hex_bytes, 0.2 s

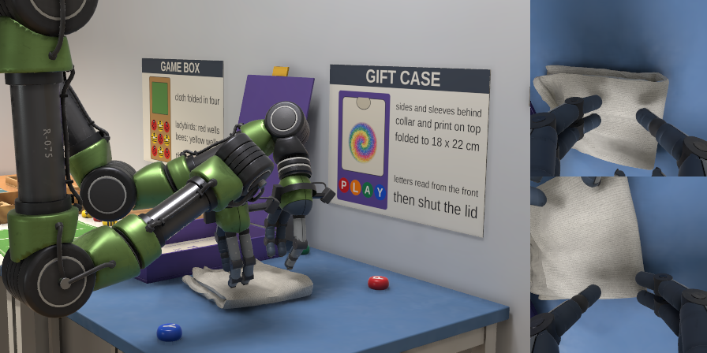R -54 389 1409, 3 97 23, 38 20 -90, 38, tips 0 -28 146, 12 27 147, -12 27 146. L 35 381 1493, -16 98 12, 40 18 -90, 37, tips 0 28 145, 12 -27 146, -12 -27 147. Base. Camera 454, 0 16 99, 100 0 0

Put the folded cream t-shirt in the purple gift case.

801804800800800800B208008008008008008008008008008378B48078087FE81FB3E800800800800800800800800800800800800
